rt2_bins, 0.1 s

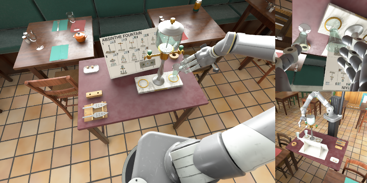R 645 -62 953, 34 31 -89, -65 76 2, 91, tips 0 -58 176, 30 56 178, 0 55 178, -30 55 178. Base. Camera 6 169 1585, 50 10 -86, 19 -98 0

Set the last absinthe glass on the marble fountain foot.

0 144 121 127 128 128 128 103 128 128 128 128 128 128 128 128 128 128 128 128 128 128 128
